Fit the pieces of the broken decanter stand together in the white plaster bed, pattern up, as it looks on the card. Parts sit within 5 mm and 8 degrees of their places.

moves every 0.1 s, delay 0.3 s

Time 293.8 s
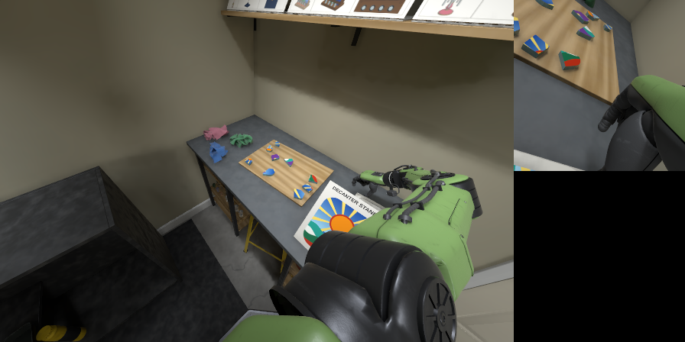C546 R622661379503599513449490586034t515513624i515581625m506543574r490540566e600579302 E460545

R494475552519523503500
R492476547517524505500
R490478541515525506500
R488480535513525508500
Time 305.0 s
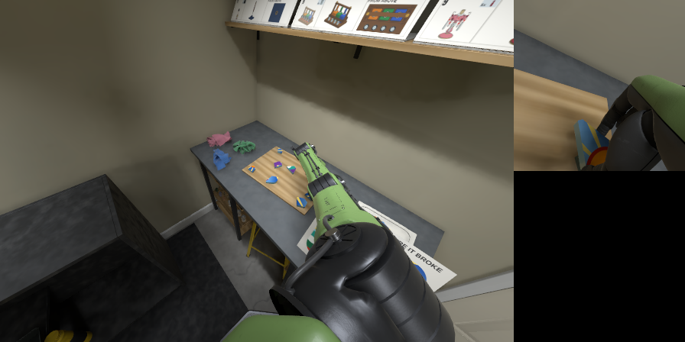C546 R574670408501600499591499540022t515521624i515573626m506545563r490542556e550604327 E460545

hold
hold
hold
hold
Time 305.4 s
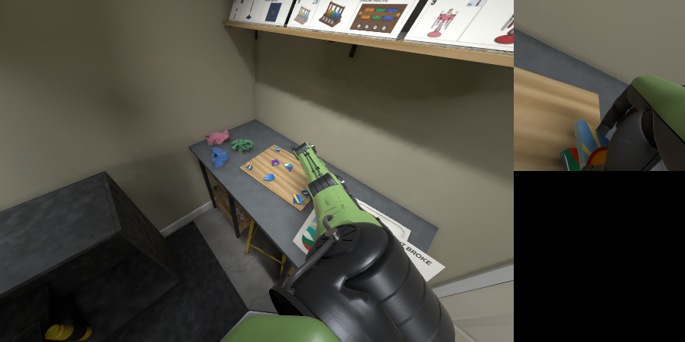C546 R574671407502600499591499540022t515521624i515573626m506545563r490542556e551604325 E460545

hold
hold
R508493506504498498500
R519485512508496496500
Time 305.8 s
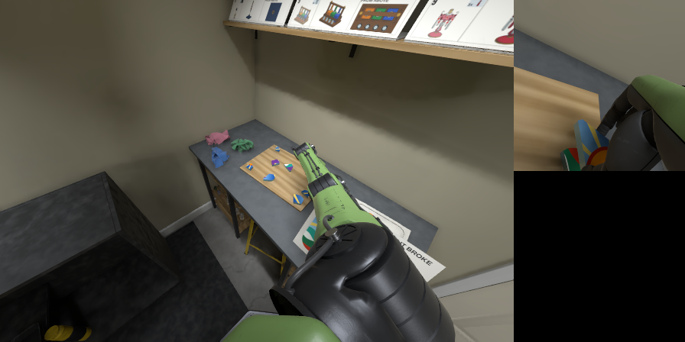C546 R574671407502600499591499540022t515521624i515573626m506545563r490542556e552605325 E460545

R534478517512494493500
R544475518515491491500
R554475515516488488500
R558478509515485486500
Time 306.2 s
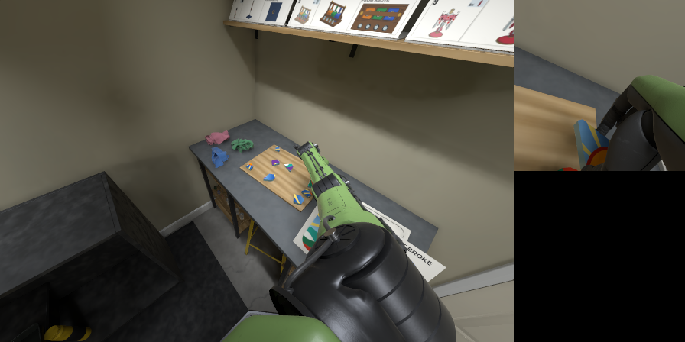C546 R579667411505600506590493543022t515521624i515573626m506545563r490542556e555604324 E460545

R559484500512481485500
R557489491508477485500
R550498481503475486500
R543505473498474489500
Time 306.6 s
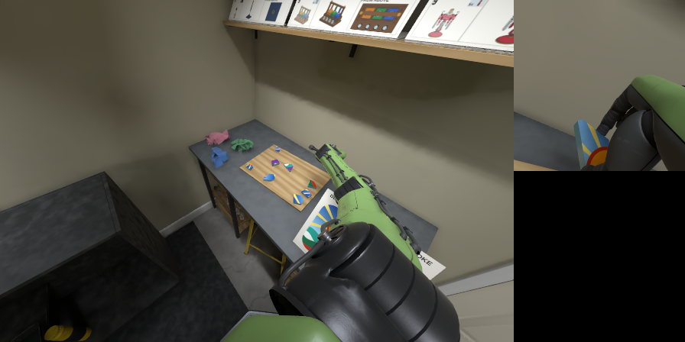C546 R602657418518594529577468555022t515521624i515573626m506545563r490542556e569602318 E460545

R533513466493475493500
R525519460489477495500
R518526452485478499500
R513529445482480501500
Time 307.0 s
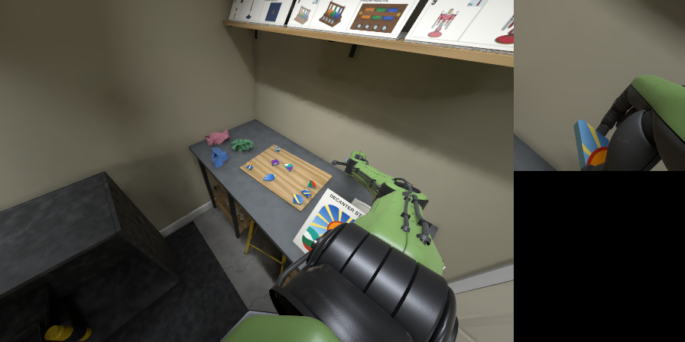C546 R622656411522590539547456576022t515521624i515573626m506545563r490542556e588594308 E460545

R508531440481483504500
R502530438482486506500
R497528442484489508500
R493524449486492508500
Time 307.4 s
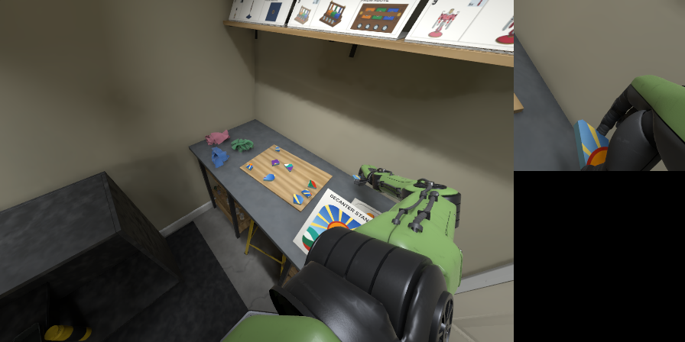C546 R630667391514596524520474594022t515521624i515573626m506545563r490542556e597586301 E460545

R490519460489494507500
R490514470492496506500
R492507483496498504500
R495502492
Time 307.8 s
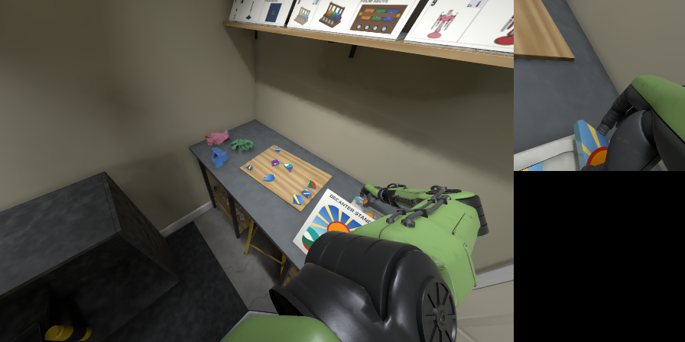C546 R630679369502600504507496600022t515521624i515573626m506545563r490542556e602584296 E460545

hold
R498499499
hold
R499502499
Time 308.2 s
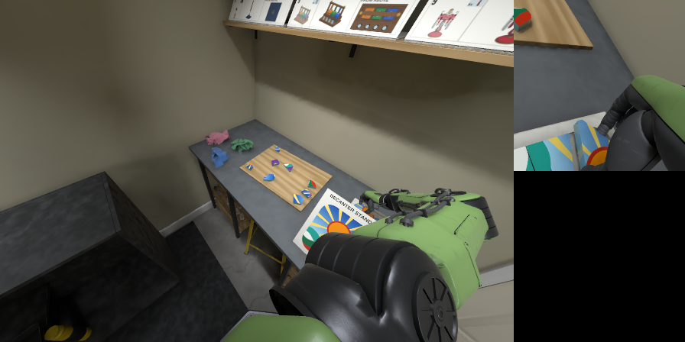C546 R628681363497600499504501600022t515521624i515573626m506545563r490542556e603583293 E460545

R499504498502501499500
R499506498502501499500
R499505498502501499500
R499503497
R498502495500500500500
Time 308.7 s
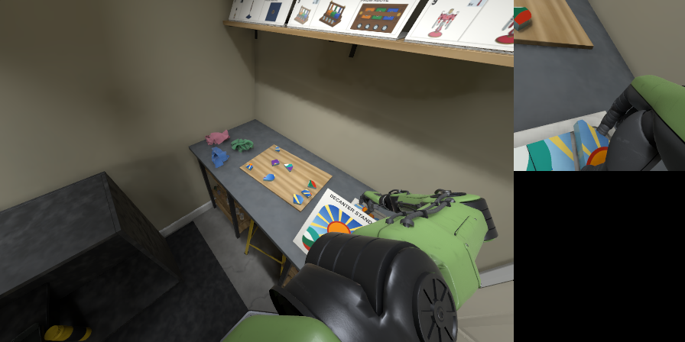C546 R628682362497600500505501600022t515521624i515573626m506545563r490542556e603584293 E460545

R498500495499500501500
R498500495499500501500
R498500497
hold
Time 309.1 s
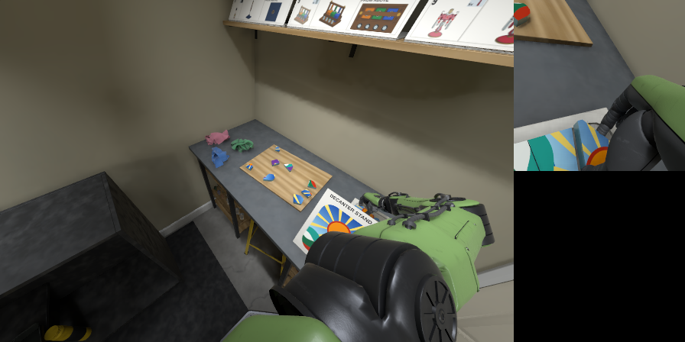C546 R628684362498600501506499600022t515521624i515573626m506545563r490542556e603586292 E460545

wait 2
Rt502510498i501489498r500501500
Rt501504499i501496499
Rt500499500i500501500r500499500
Rt499498500i500502500r500499500
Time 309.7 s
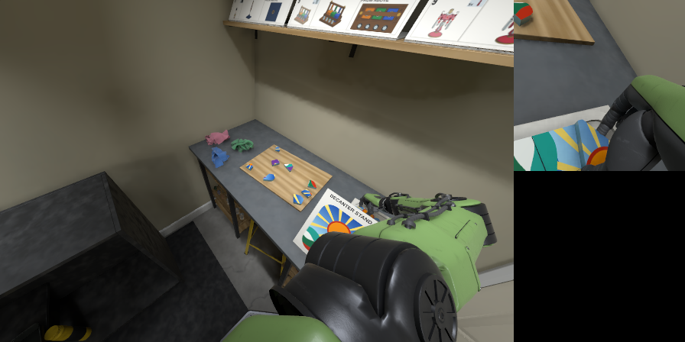C546 R628684361497600500506501600022t515521624i515573626m506545563r490542556e603586292 E460545

Rt500497500i500503500
Rt500496500i500504500
Rt500496500
hold
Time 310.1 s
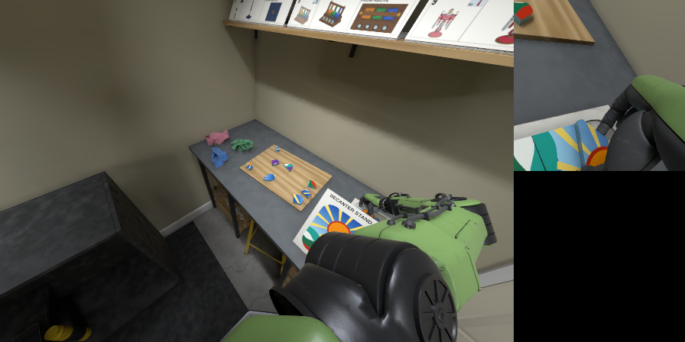C546 R628684361497600500506501600025t515520624i515575626m506545563r490542556e603586292 E460545

R498499499500500500500t500498500
R499497499499500501500
R499494499499499502500m500500502r500500502
R500489500498499503500m500499506r500499505
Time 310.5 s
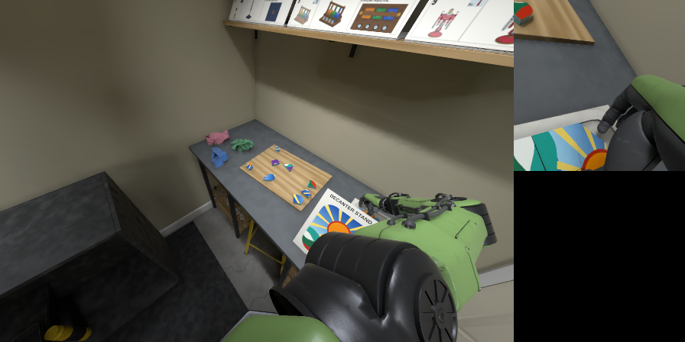C546 R628684361497600500506501600030t515516624i515579626m506545563r490542556e603586292 E460545

R499486500497499505500i500499500m500498507r500499505
R499488500497499504500m500499507r500499506
Rm500500505r500499505
Rm500501504r500499504
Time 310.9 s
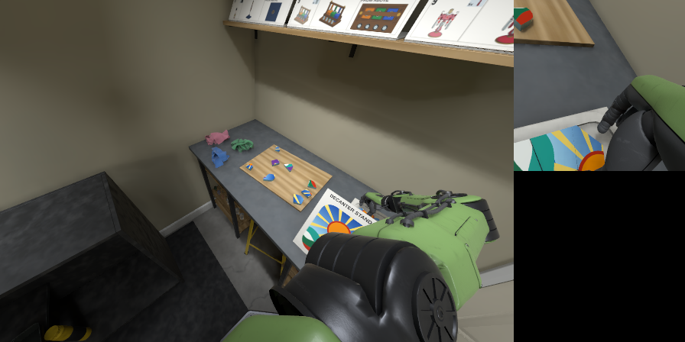C546 R628681361493600497504503600031t515515624i515579626m506544567r490541559e603584293 E460545

hold
Rr500500501
hold
R498498499
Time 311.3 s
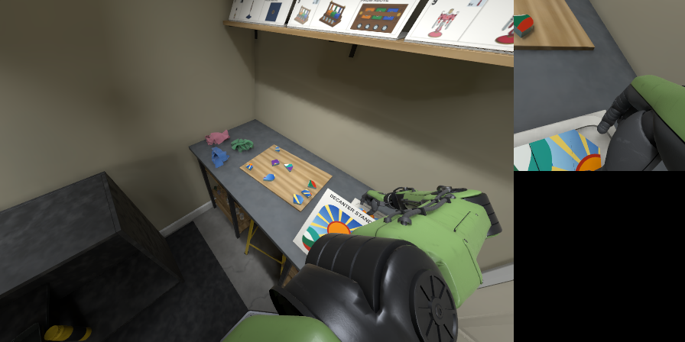C546 R628679361491599495504505600030t515515624i515578626m506544574r490540565e604582294 E460545

R498492499e500492500
R498484499e500485500
R498480499e500480500
R498483498e500484500
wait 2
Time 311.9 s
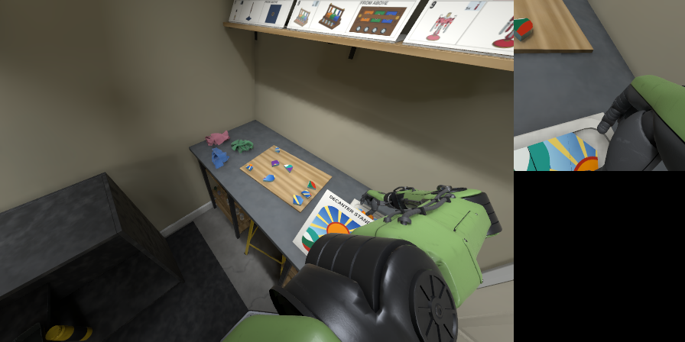C546 R628679361490599495504505600030t515515624i515578626m506544574r490540566e603582294 E460545

hold
hold
hold
hold
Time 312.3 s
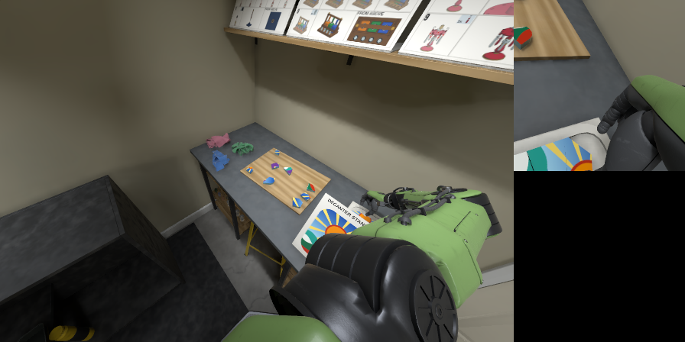C546 R628679361491599495504505600030t515515624i515578626m506544574r490540566e604582294 E460545

B504500500
R498499499 B512500500
B522500499
B531500498
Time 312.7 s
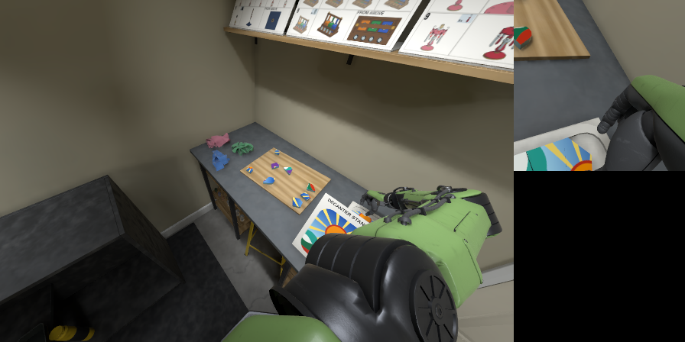C546 R628679361490599495504505600030t515515624i515578626m506544574r490540566e604582294 E460545

B540500498
B549500498
B556500498
B562500498
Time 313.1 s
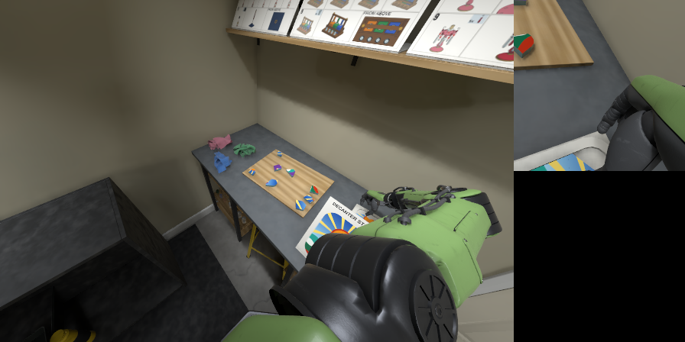C546 R627679361490599495504505600030t515515624i515578626m506544574r490540566e602582295 E460545

B566500498
B570500499
B573500499
B574500499
